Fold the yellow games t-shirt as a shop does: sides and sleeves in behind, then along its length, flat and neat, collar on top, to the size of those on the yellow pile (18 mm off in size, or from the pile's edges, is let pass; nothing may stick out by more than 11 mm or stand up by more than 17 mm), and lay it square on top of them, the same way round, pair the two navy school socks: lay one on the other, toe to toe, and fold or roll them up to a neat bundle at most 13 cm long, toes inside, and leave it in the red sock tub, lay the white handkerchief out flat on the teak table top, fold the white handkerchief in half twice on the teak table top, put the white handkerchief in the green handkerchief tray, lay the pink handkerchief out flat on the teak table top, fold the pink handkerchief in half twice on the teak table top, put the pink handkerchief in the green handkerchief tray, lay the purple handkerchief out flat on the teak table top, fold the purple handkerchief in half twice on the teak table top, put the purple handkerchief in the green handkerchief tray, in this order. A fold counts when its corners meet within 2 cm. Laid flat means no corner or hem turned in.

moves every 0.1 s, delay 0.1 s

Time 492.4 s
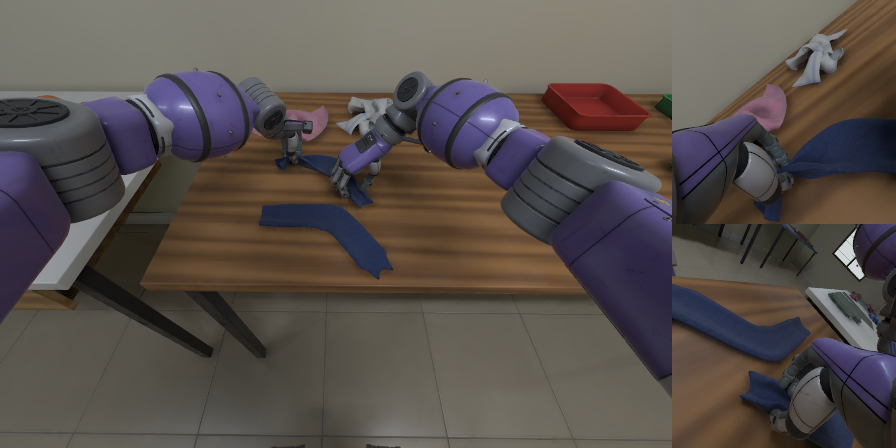C552 R510606358496599510405499468018t516534621i521567624m504568624r487569622e560549298 L473606386500600501489501401000t517456621i523441625m504443624r488444622e432539298 E500552

Rt499496503i500500501m500497501r500495500 L500502500
Rt499491505i500502502m500499502r500495500 Li498525489r500501500
R500502500r500495500 Lt505466479r500501500
Rt499494502m500499500r500496500 L499503500i499526488m502512494
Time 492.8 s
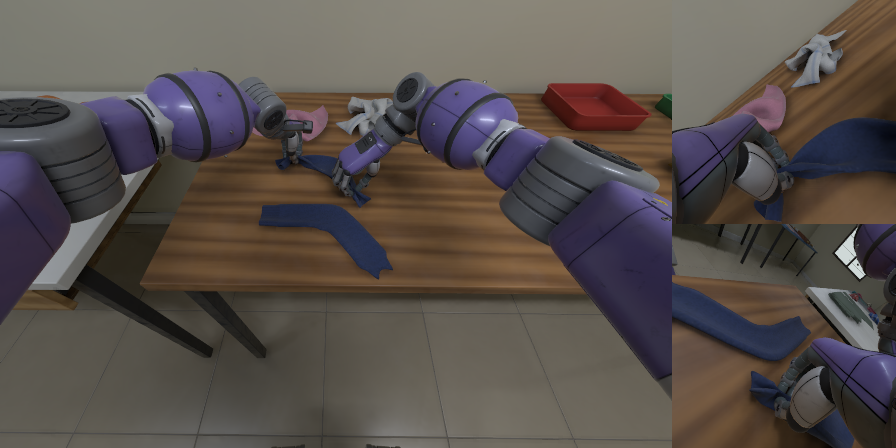C552 R510606358496599510405499468005t517541621i521561623m504562624r487564622e559549298 L473606386500600501489501401000t516456621i521441625m503444624r488446622e432539299 E500552

Rt499496501i500502501m500498500r500496500 Lr500501500
Rt499496501m500499500r500498500 Lr500501500
Rt499493502i500505501m500503501r500504500
Rt499489502i500507502m500507501r500509500
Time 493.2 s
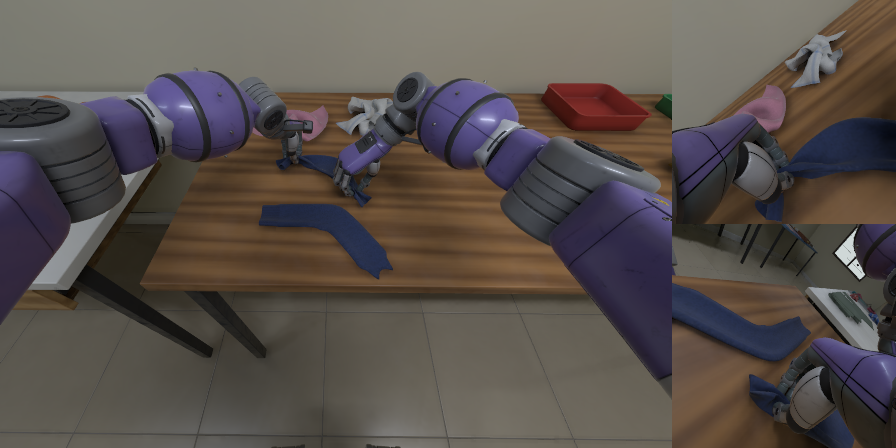C552 R510606358496599510405499468009t516537622i521561624m504560624r487559622e559549298 L473606385500600501489501401000t516456621i520441625m504444624r488447622e432539299 E500552

Rt500488502i500508502m500508501r500510500
Rt500488501i500508501
R500503500t500490501i501508501 L499502500
R500502500t501492501i501507501
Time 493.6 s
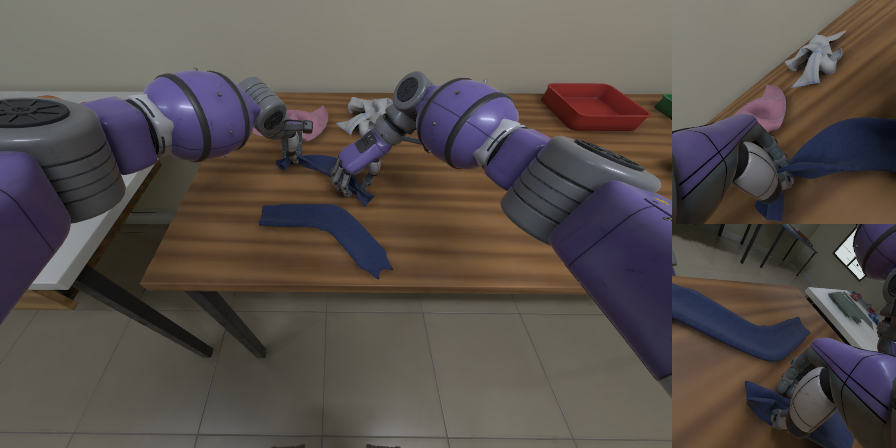C552 R510606359496599510405499468024t515528623i521565625m504568625r487569622e560549298 L473606386500600501488501401000t516456621i520441625m504444624r488448622e432539299 E500552

Rt501494501i501506501 L498503501
Rt501500501i500502501m500499500r500495500
Rt502516496i499492498m500495498r500494500
Rt504532490i499482495m501490497 L499502500
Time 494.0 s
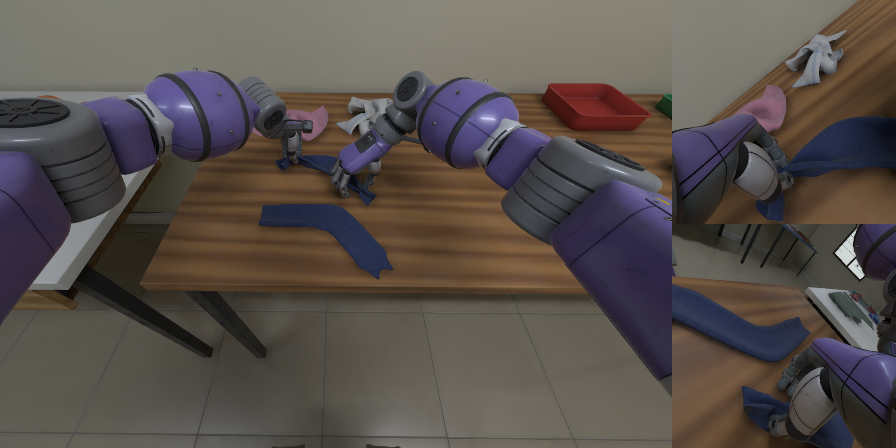C552 R510605358496599510405500468032t514523624i521571625m504569626r487569622e560549298 L473606386500600501488501401000t516456622i520441625m504444624r488448622e432539299 E500552

Rt505541481i499475491m501487495r500497500
Rt504530484i500481493m500489496r500497500 L499503500
Rt503523488r500496500
R500501501t502519491i499484495m500494499r500496500
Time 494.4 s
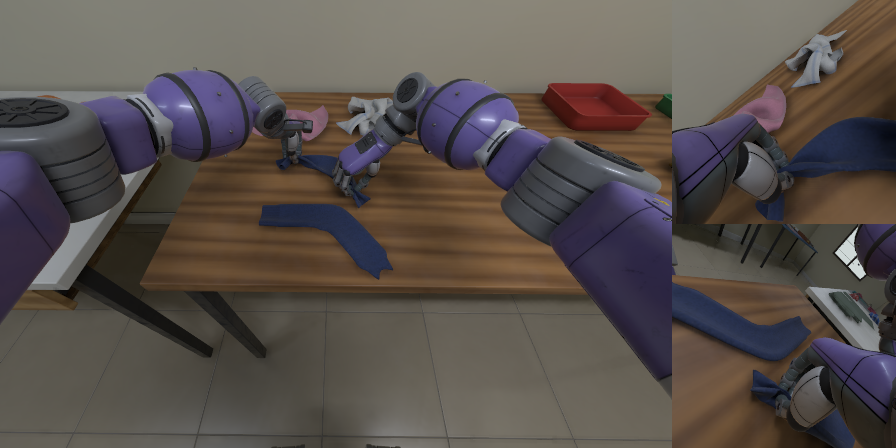C552 R510606358496599510405500468000t517546618i521560623m504559622r487563622e560549298 L473606385500600501489501401000t516456622i520441625m504444624r488448622e432539298 E500552

R500502501t501513494i498486495m501495499r500496500 L499502500
Rt501508497i498488497m501496500r500496500
Rt500503500i499492498m500497500
Rt501513494i498486495m500494498 L499503500
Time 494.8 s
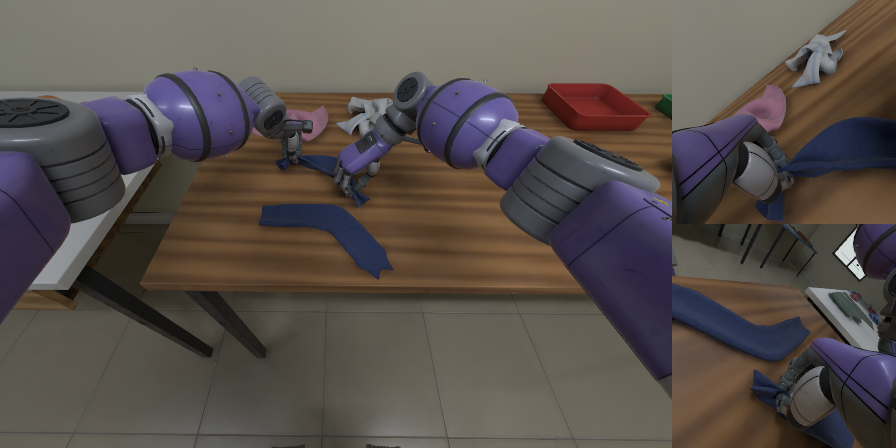C552 R510606358496599510405499468000t517546619i522560624m505558623r487558622e559549298 L473606385500600501489501401000t516456621i520441625m504444624r488448622e432539299 E500552

Rt504527484i498477490m500489495r501498500
R500502501t504528483
Ri499476489
Rt504528483m501489495r500498500
Ri498475488
Rt505529482
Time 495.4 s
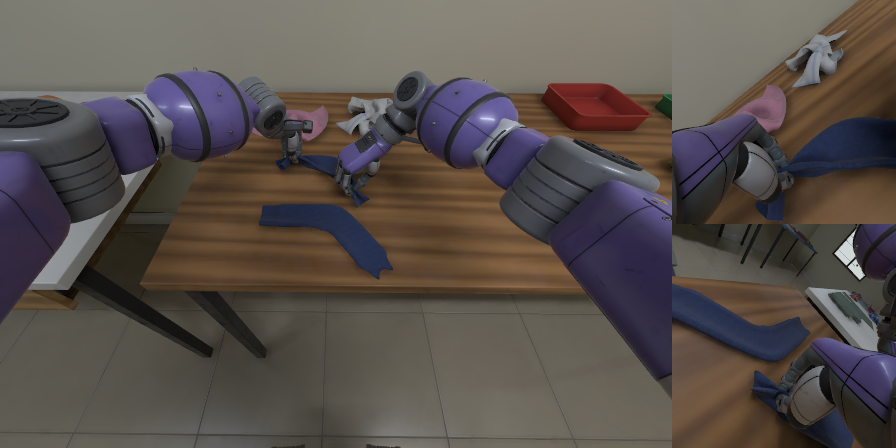C552 R510606358496599510405499468000t516547619i520560625m504556624r488555622e559549298 L473606385500600501489501401000t516456621i520441625m504444624r488448622e432539299 E500552

Ri499474488m501488495r500499499
Rr500499499 L499502500
Rr500498500
Rt504529482i497474488m501488494
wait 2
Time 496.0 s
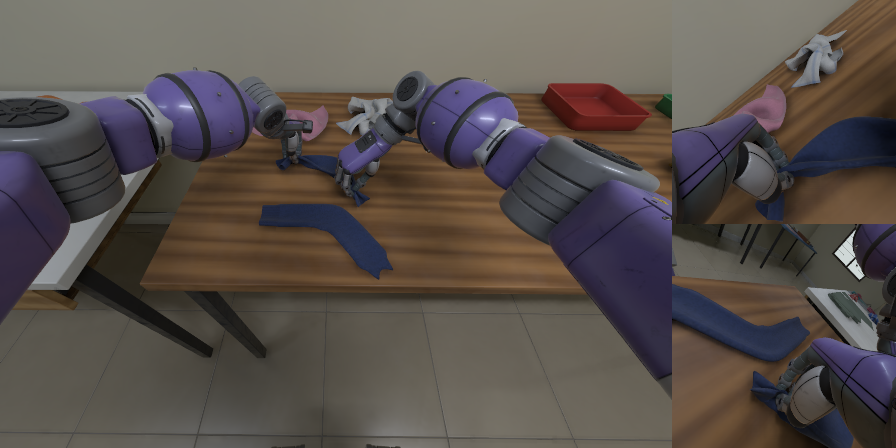C552 R510605359496599510405499468000t516547620i522560625m503556624r488553622e559549298 L473606385500600501489501401000t516456621i520441625m504444624r488448622e432539298 E500552

Rt505530481i498473487m502487494
hold
hold
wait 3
R501496499 L499496500
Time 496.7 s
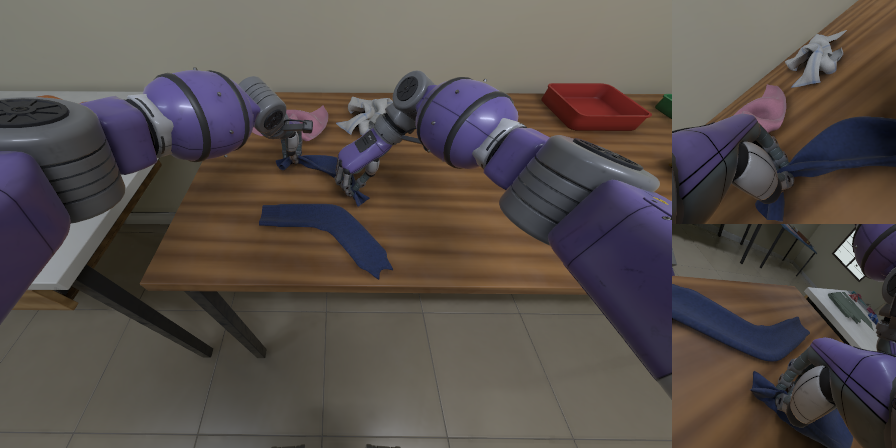C552 R510605359496599510405499468000t517547620i523560625m505556625r488552622e559549298 L473606385500600500489501401000t516456621i520441625m504444624r488448622e432539298 E500552

R501489498 L499490499
R500482497 L500483498
R500480496 L500480496
R500480494t504528484i497475489m500488494 L500479495
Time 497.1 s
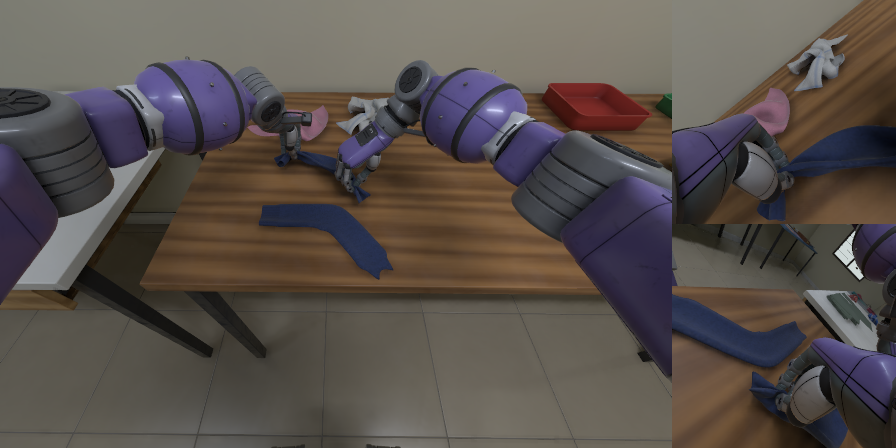C552 R510600358496599510405500468000t517547620i523560625m505556625r488552622e562547298 L473601385500600500489500401000t516456621i520441625m504444624r488448622e431537298 E500552

R501482493t502521489i497479491m500490495 L500481493
R501487491t501514494i498483494m500492497r500499500 L500487491
R501491489500499500500t501510496i499485495m501493497 L500491489500499500500
R501495485500498500500 L500495485499498500500
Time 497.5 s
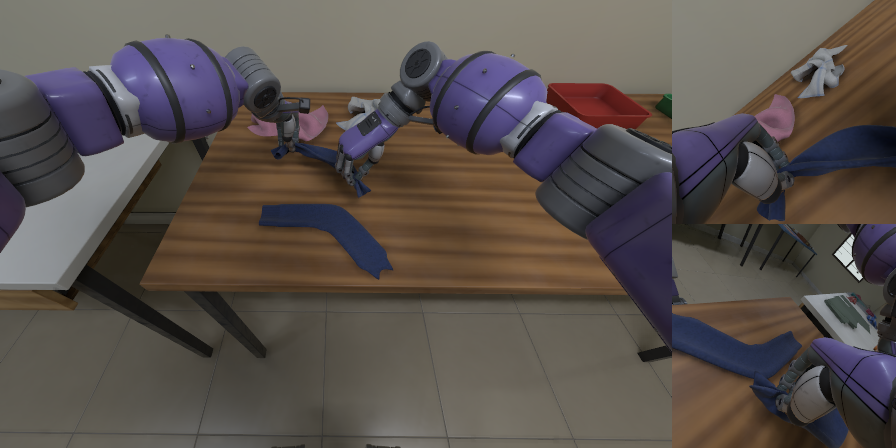C552 R510593354496599510405500468000t516546621i521560626m503556625r488552622e568545297 L473594381500600501489500401000t516456621i520441625m504444624r488448622e426532297 E500552

R501497482499497500500r500499499 L500496481499497500500e486491495
R502498478499497500500t501512495e519501493 L501497476500497500500e484491494
R502499475500497500500e522500491 L500498472500497500500e482493492
R503498472500497500500t502514494i499484494 L500498469499497500500e481496491
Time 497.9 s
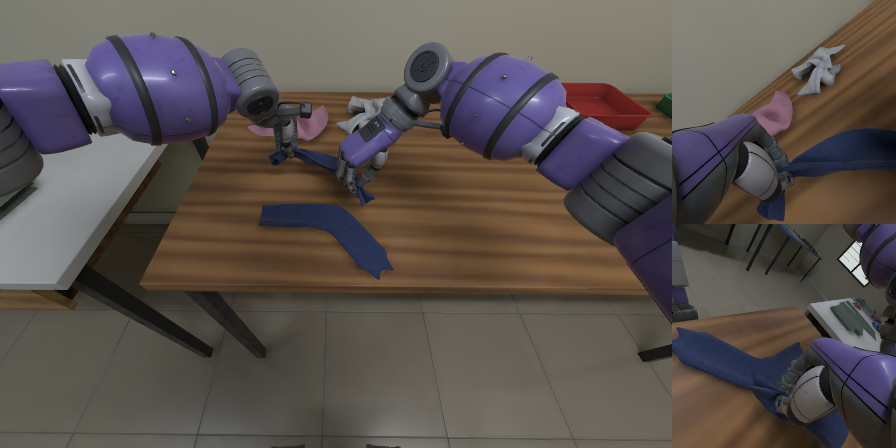C552 R511592346496599510407500464000t516546621i521559626m504556625r488551621e575546294 L473592372500600501493501400000t516456621i520441625m504444624r488448622e420529295 E500552

R503499471t501512495i499485495 L500499468499498500500e482497491
R504499471499498500500t502514494i499484494 L501499468499498500500e485496492
R504499471499497500500t502518492i499481493m501491496 L501499468499498500500e486496492
R503500472t501512495i499485494m500493497 L501500469499498500500e487497492
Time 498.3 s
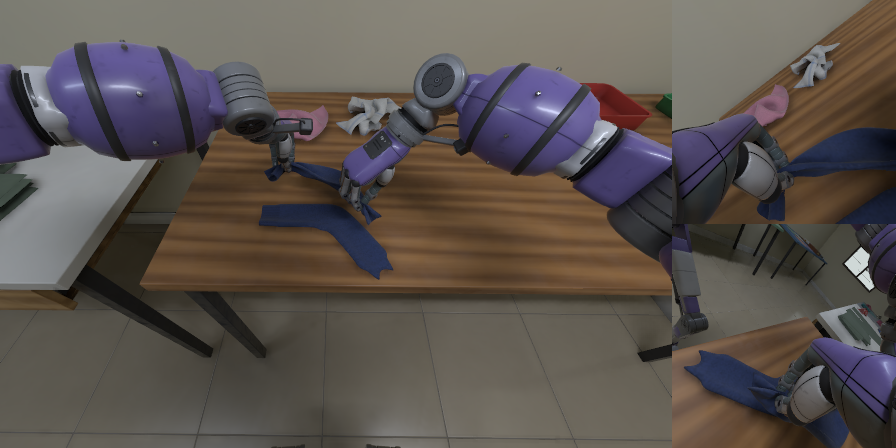C552 R513591334496599510408501461000t516546621i522559626m504556625r488551621e584547289 L473591359500600500496500400000t516456621i520441625m504444624r488448622e412528291 E500552

R503500475500498500500t501512495r500499500 L500500471499498500500
R503500479 L500500476
R502501482t501513495 L500501480499499500500
R501500490499499500500 L500500489
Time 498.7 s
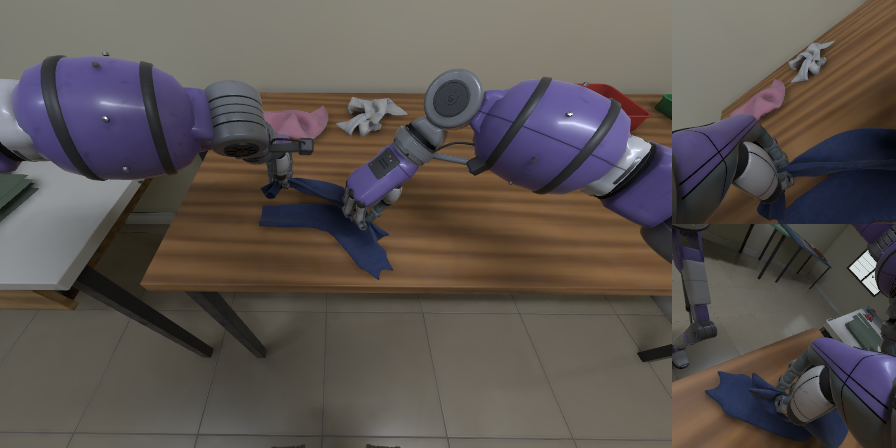C552 R514592323496599510409501459000t516546622i522559626m503556626r488551621e591547285 L473592347500600500499500400000t516456621i520441625m504444624r488448622e407527288 E500552

hold
L500500500
Rm501492496r500499500
hold
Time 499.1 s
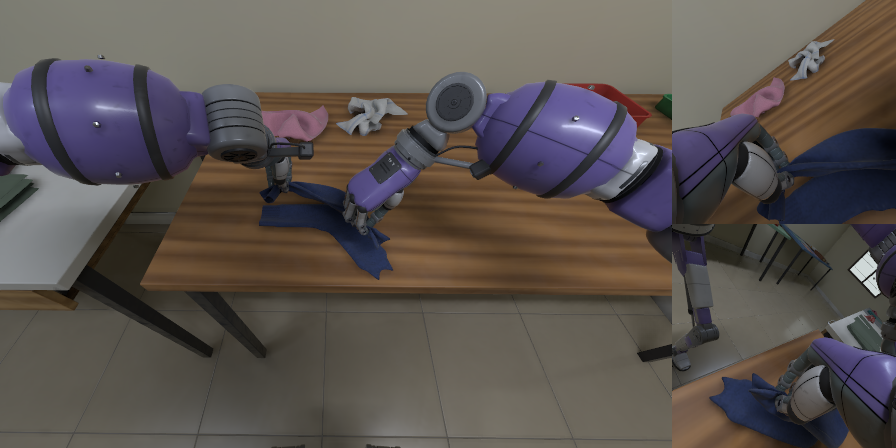C552 R514592322496599509409500458000t516546622i522559626m503556626r488550622e592548284 L473592345500600499499499400000t516456621i520441625m504444624r488448622e406527287 E500552

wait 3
R500504498 L500504498
R500508495 L500508495
R501511494 L500511493
R501512494500500501500 L501512493
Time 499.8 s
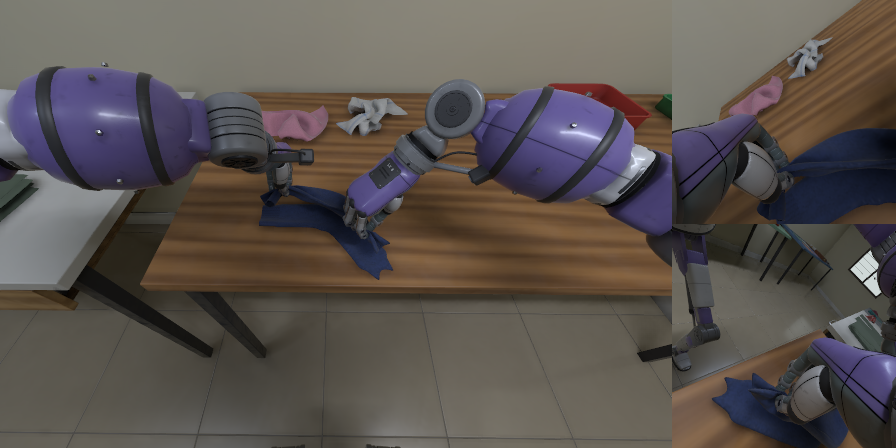C552 R514594320496599509409501458000t516546622i522559626m503556626r488550622e593548283 L473594344500600499499499400000t516456621i520441625m504444624r488448622e406528287 E500552

R500513494 L501514494
R500513495 L500514495501500500500e500505500
R500513496 L500514497
R500511498 L500511498
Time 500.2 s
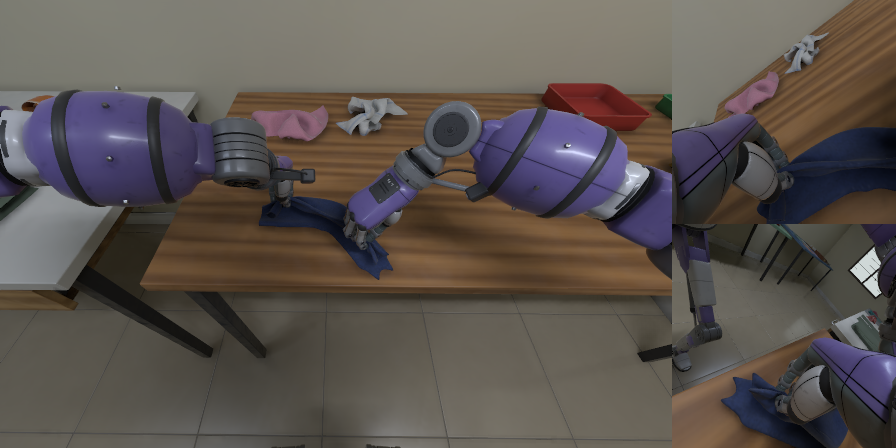C552 R514599318495599509409500458000t516546622i522559626m503556626r488550622e594551282 L473599341500600500499500400000t516456621i520441625m504444624r488448622e406531287 E500552

R500509499 L500509499
R500507499 L500507499t505466480
Rt501507497i498489496m501495497r500503500 L500504500t503475487i500520492m500508497r500498500
R500501500t500495501i498496498m501501499r500508500 Lt500494498i501508497m500501499r500494500
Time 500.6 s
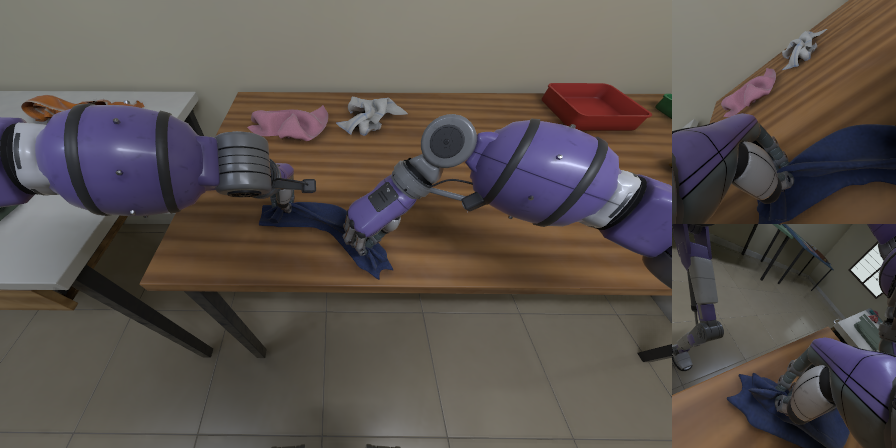C552 R514602317495599509409500458000t516546622i522559626m503556626r488550622e594553281 L473603341500600500499500400000t516456622i520441625m504444624r488448622e406533287 E500552

Rt499488502i499501499m501504499r500509500 Lt499509502i501500499m500496500r500492500
Rt499487502i499502499m501505499r500508500 Lt499512503i501498500m500495501r500493500
Rt500489502m500504500 Lt498512502
Rt500495501i500503500m500503500r500503500 Li500497501m500497501r500497500
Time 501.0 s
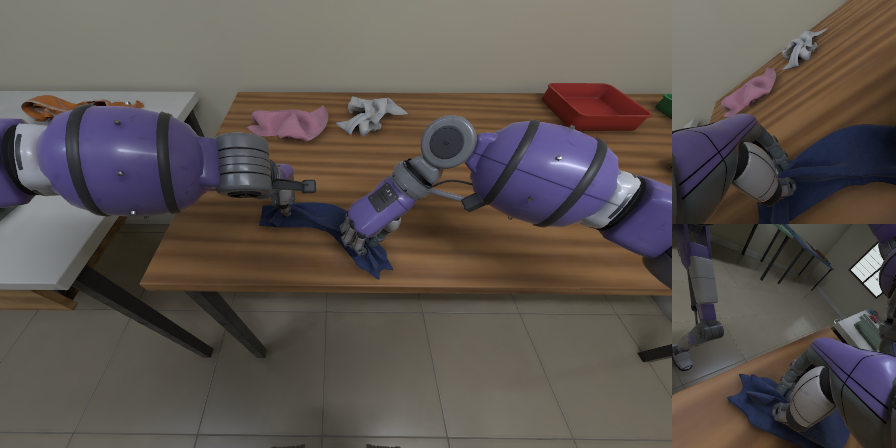C552 R514603318495599509409500458011t515534624i521560625m504560625r488560621e594553281 L473603341500600500499500400010t515465624i521440625m504440625r488440622e406533287 E500552

Rt500497500i500503500m500503500r500504500 Lt500504500i500497500m500497500r500497500
Lt500501500
Rt500499500
Rt500497500i500503500m500503500r500503500 Lt500502500i500498500m500498500r500498500
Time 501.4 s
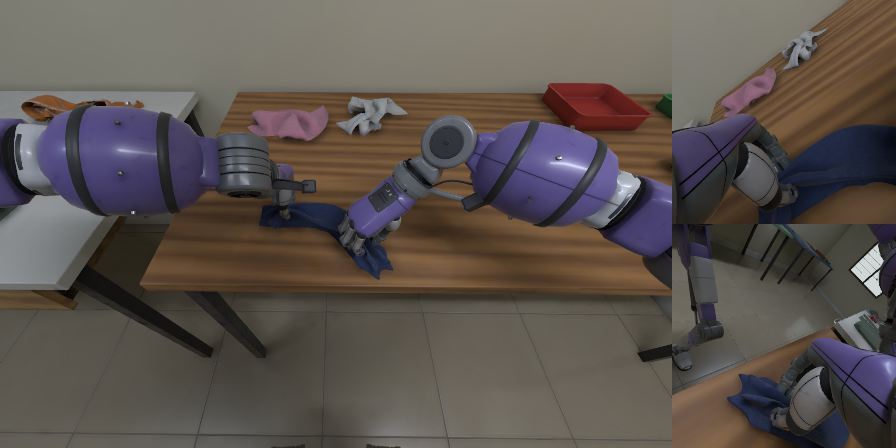C552 R514603318495599509409500458018t515530624i521563625m504564625r487564621e594553281 L473603341500600500499500400019t515470624i521437625m504436626r488436622e406533287 E500552

Lt500503500i500497500m500497500r500497500
hold
Rr500501500
Rt500497500i500503500m500503500r500503500 Lt500502500i500498500m500498500r500498500
Rr500503500 L500499500t501503500i500497500m500497500r500497500
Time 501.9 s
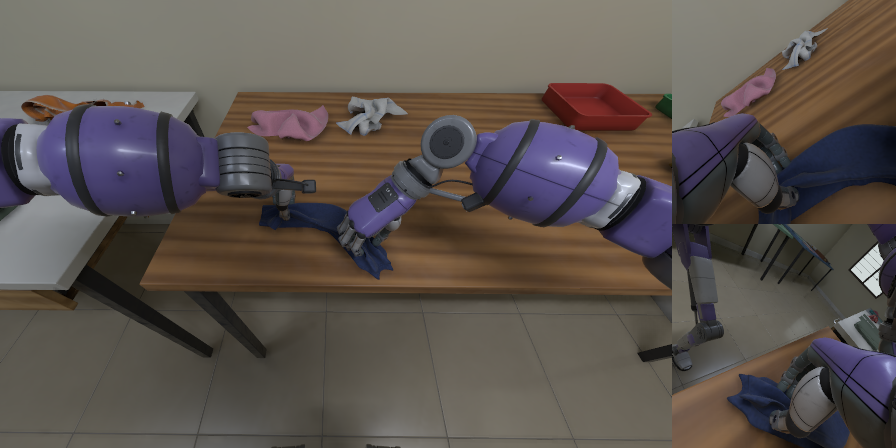C552 R514603318495599509409500458023t515528624i521566625m504566625r487567621e594553281 L473603341500600500499500400024t514473625i521434625m504433626r487433622e406533287 E500552

R500499500t500497500i500503500
hold
Rt500497500i500503500m500503500r500503500 Lt500502500i500498500m500498500r500498500
Rt500497500r500503500 Lt500503500i500497500m500497500r500497500
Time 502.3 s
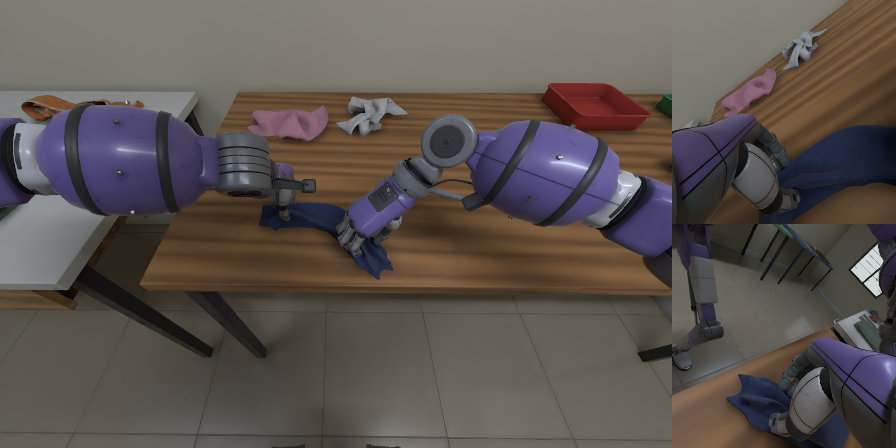C552 R514602318495599509409500458030t515524624i521569625m504569625r487570621e594553281 L473603341500600500499500400030t515476625i521431625m504431626r487431622e406533287 E500552

hold
hold
Rt501497500i500503500m500503500r500503500 Lt500502500i500498500m500498500r500498500
Lt500503500i500497500m500497500r500497500
Rt500497500i500503500
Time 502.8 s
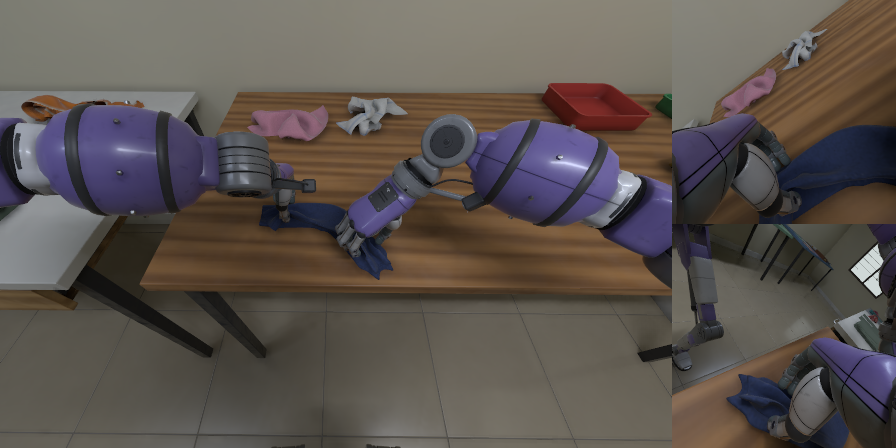C552 R514602318495599509409500458037t515521624i521573625m504573625r487574622e594553281 L473603341500600500499500400037t515479624i521427625m504427626r487427622e406533287 E500552

hold
Rt500497500i500503500m500503500r500503500 Lt500502500i500498500m500498500r500498500
Rt500497500 Lt500503500i500497500m500497500r500497500
Rm500503500 L500499500t500503500
hold
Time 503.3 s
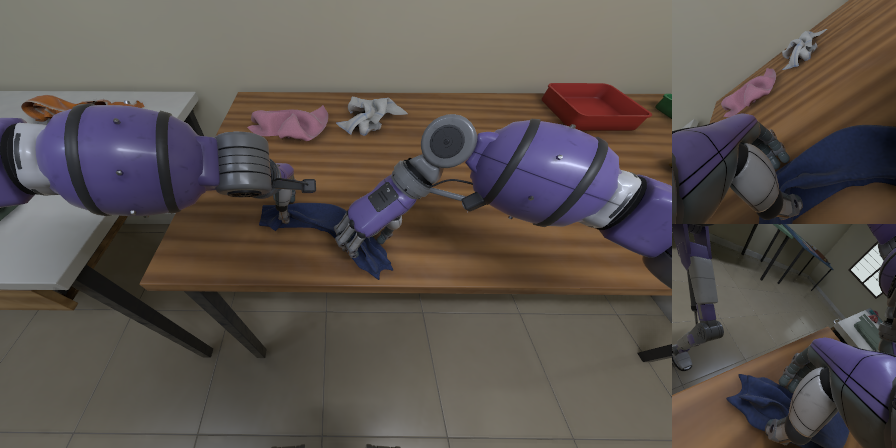C552 R514602318495599509409500458045t515517624i521577625m504577625r487578622e594553281 L473603341500600500499500400044t515483624i521423625m504423626r487423622e406533287 E500552

R500499500t500497500i500503500m500503500r500503500 Lt500502500i500498500m500499500r500498500
Rt500497500 Lt500503500i500497500m500497500r500497500
Ri500503500r500503500 Lt500503500
hold
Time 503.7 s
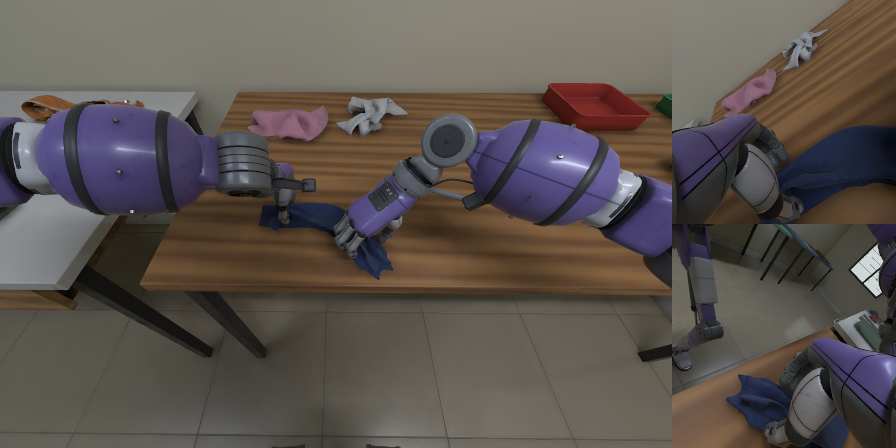C552 R514602318495599509409500458051t515514624i521580625m504580625r487580622e594553281 L473602341500600500499500400050t515485624i521421625m504421626r487420622e406533287 E500552

Rt500497500i500502500m500502500r500502500 Lt500502500i500498500m500499500r500498500
Rt500496500i500503500m500503500r500503500 Lt500503500i500497500m500497500r500496500
Rt500497500 Li500497500
hold
Rt500498500i500502500m500502500r500502500 Lt500502500i500498500m500498500
Rt500497500i500503500m500503500r500503500 Lt500504500i500497500m500497500r500497500
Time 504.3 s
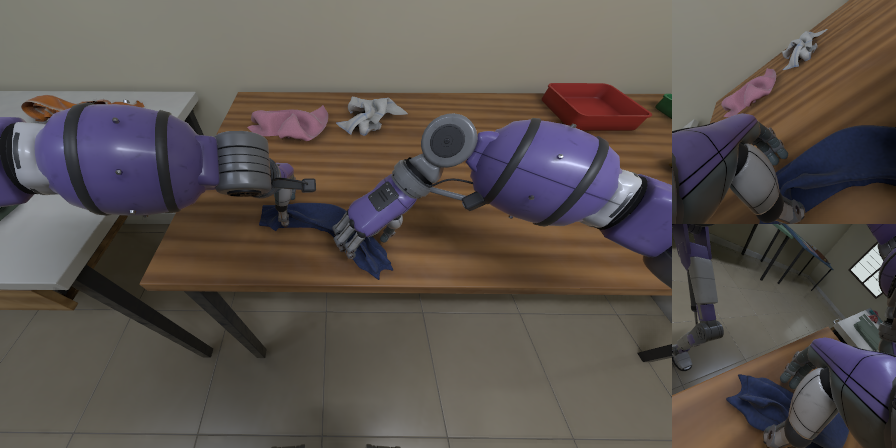C552 R514602318495599509409500458058t515510624i521583625m504583625r487584622e594553281 L473602341500600500499500400057t515489624i521417625m504417626r487416622e406533287 E500552

hold
hold
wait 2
R500497500 L500497500
R500495500 L500495500t500499500r500501500
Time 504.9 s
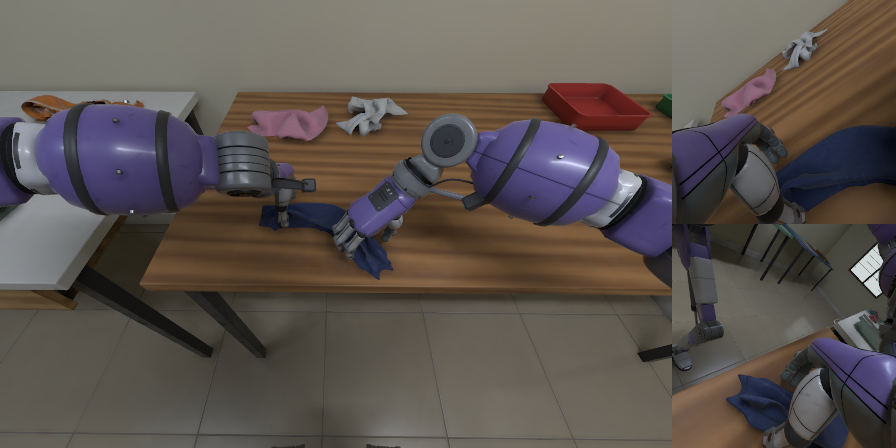C552 R514602318495599509409500458063t515508624i521586625m504586625r487587621e594553281 L473602341500600500499500400064t515493624i521414625m504414626r487413622e406533287 E500552

R500493500 L500493500
R500493500t500501500i500499500r500499500 L500493500i500501500m500501500
R500493500 L500493500
R500494500m500499500 L500494500r500501500
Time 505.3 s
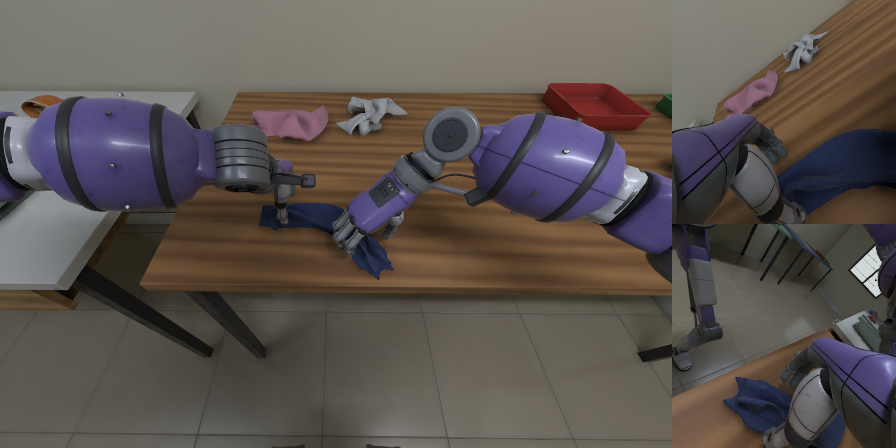C552 R514599318495599510409500458063t515508624i521586625m504586625r487586621e594552281 L473600341500600500499500400063t515492624i521414625m504414626r487414622e406532287 E500552

R500494500 L500494500
R500494500500501500500t500501500i500499500m500500501r500499500 L500495500t500498500i500501500m500501500r500502500
R500496500500502500500m500499500 L500496500500502500500t501495500i500503500m500502499
R500498500500504500500m500500501r500499500e503495499 L499497500501504499500t500498500i500502500r500502500
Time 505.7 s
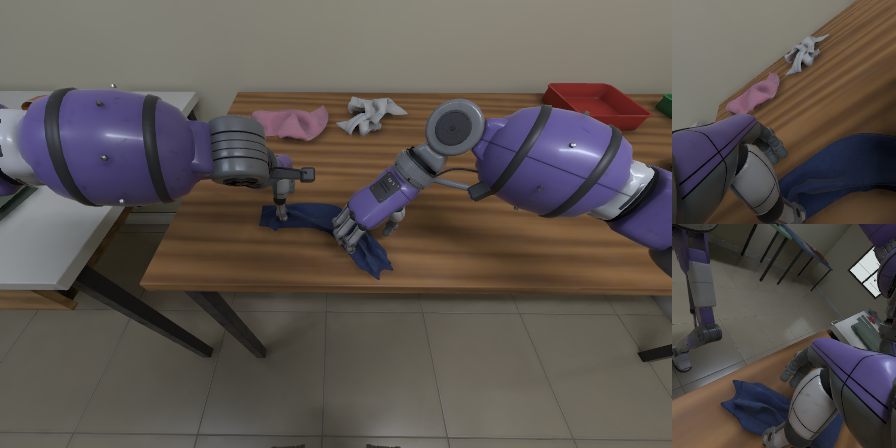C552 R514597318496599509409500459061t515509624i521585625m504585625r487586622e594551281 L473597341500600500499500400062t515492624i521415625m504415626r487415622e405531287 E500552

R500499500499509499500t500501500i500499500m500498500r500499500 L499498499503508497500t500495500i500503500m500502500
R501500499498512498500m500499500r500499500 L499499499505513496500t501487499i500508500m500505500r500503500
R501501498498514498500t501506500i500497500m500498499r500499500 L498500499505515496500t500498500i500502500m500501500e484500487
R502500497499515499500t500501500i500499500m500500499r500498500 L498500499505516496500t501490499i500507500m500504500r500503500
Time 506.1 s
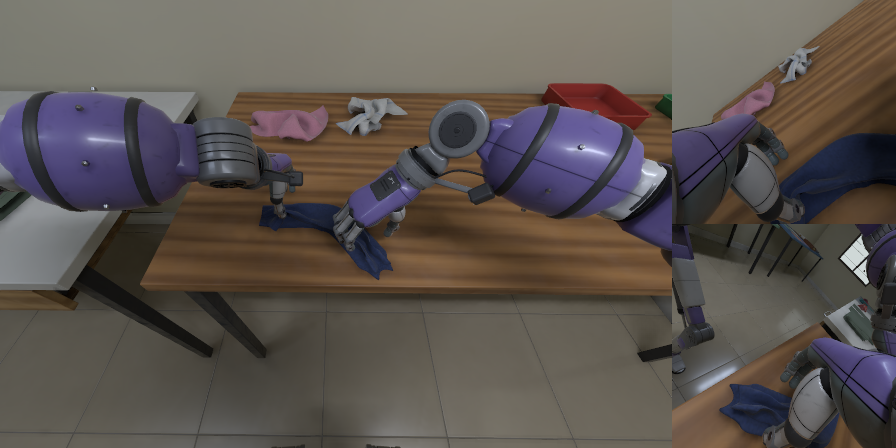C552 R514597317498600508405501469059t515509624i521584625m504584626r487584622e596550280 L473596341504600504488505401051t515485624i521420625m504418625r487417622e401531284 E500552

R503500497499516499500t500501500i500499500m500499500 L498499500506516495500t499504500i500499500m500501500
R503500496498515498500m500500501 L497499500506515495500t500502500i500501500m500502500r500503500
R503500496498515498500i500499500m500498500 L497500500505516495500m500502500
R504500495498516498500t500501500m500498500r500499500 L497500501505517495500t500499500i500502500m500503500r500503500
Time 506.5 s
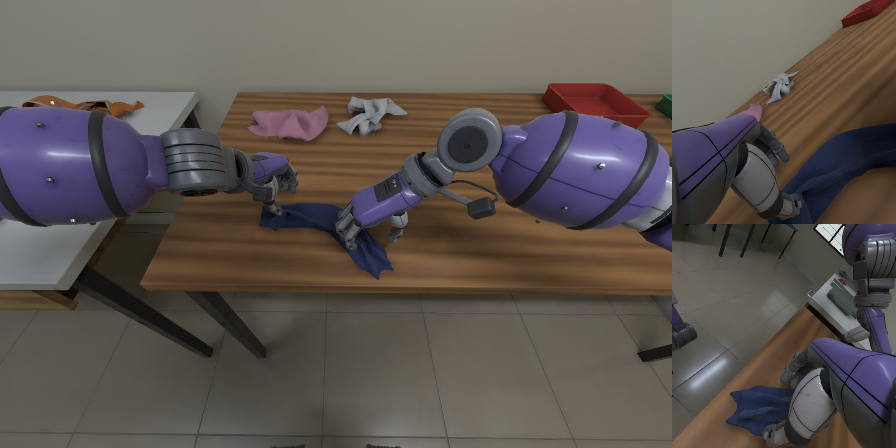C552 R515597316502600506400503492056t515512624i521582625m504583625r487583622e599549278 L473596341512599511466514407046t515482624i521423625m504421625r487420622e395531278 E500552

R505500495498516498500t500505500i500497500 L497500501505516495500t500496500m500501500r500503500
R505500494498516498500t500501500i500499500m500499500r500498500 L496500500506516495500t501487498i500507499m500502499r500504500e494492493
R505500494498516498500t500505500i500497500m500498500r500499500 L497500500506517495500t500499500i500501500m500501500
R505500494498516498500t500499500i500500501m499500500r500499500 L498500500505517494500t500490498i500507499m500505499r500504500
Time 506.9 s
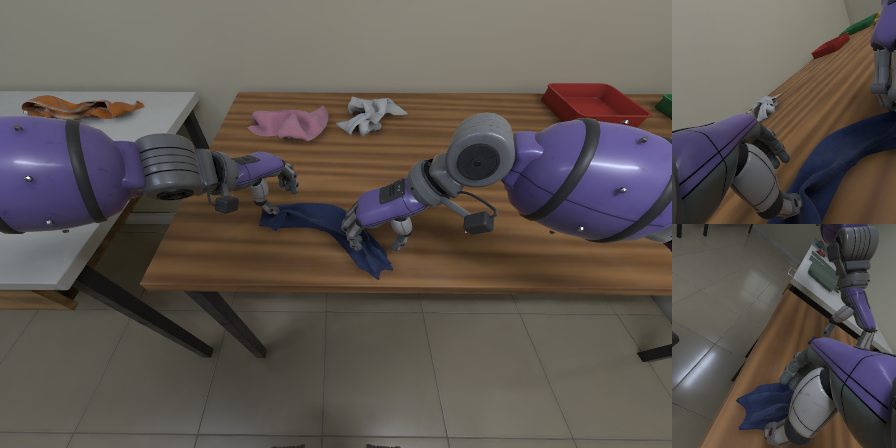C552 R518597314506600502401506516051t515514624i521580625m504581625r487582622e603548275 L472596341522597514445524420039t515478624i521426625m504423625r487424622e391530274 E500552

R506501495498516498500m500499500r500499500 L498500501505517494500t499503501i500501501m500501501
R506500495498516498500t500499500i500499500m500499500 L496498503507516495500t499500501i500502501m500504501r500503500e522458517
R505500495498516498500r500499500e505497497 L494497504507516495500t500502501i500499500m500500501e517476513
R504499496498516498500i500499499r500499500e503495498 L496501500505516495500t501489498i500507498m500504499r500503500e511495508
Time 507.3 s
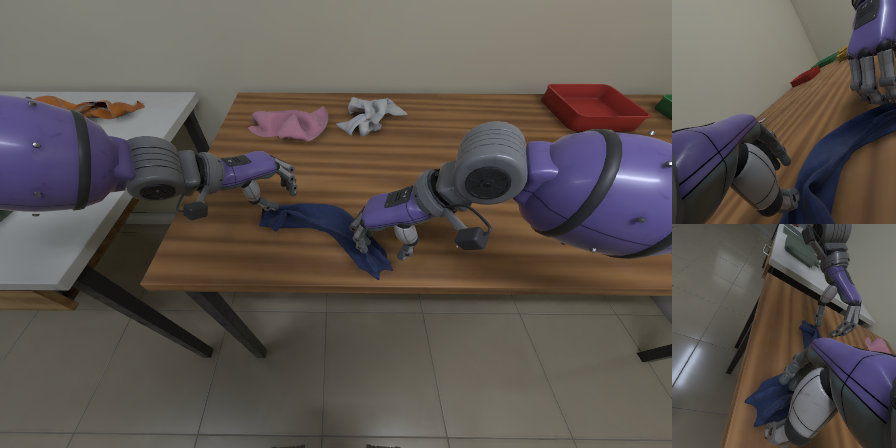C552 R520597311509600497408510538051t515514624i521580626m504580625r487580622e605547272 L471595342533593517430536439033t515476624i521429626m504426625r487428622e396516278 E500552

R503499497498516498500t500501500m500499500r500499500 L497501500504516496500t500499500i500502500m500504500e507502507
R504501496498515498500t500500501m501500500r500498500 L498502500504516496500t501493498i500506499m500503499r500503500
R503501497499515498500t500505500i500497500m500499500 L499501500505516496500t499503501i500499501m500501500e504513507
R502500498498515498500t500502500i500499500m500498500 L499501500505516496500t500502501m500501500r500503500
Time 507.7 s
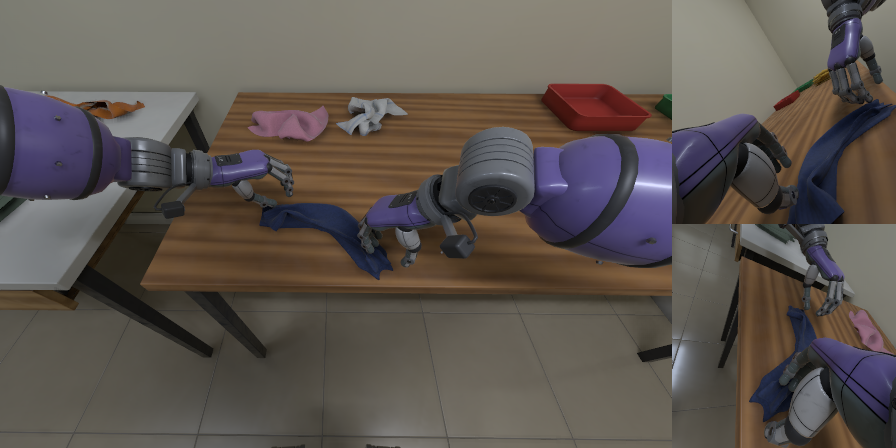C552 R522597309511599492420513558049t515515624i521579625m504579625r487579622e606547272 L470596342543589514420545460024t515471623i521433625m504431625r487431622e400516281 E500552

R501500498498514498500t500507499i500497500 L498501500505515496500t500493498i500504499m500503499e503518505
R501500500499513499500t500499500i500500501m500499500 L499500501504513496500t500500501i500502500m500501500
R501502500499508499500 L498502500503508497500t500497500i500502500e501513502
R500503500i500501500 L500502500t501488496i500507498m500504499e499509500
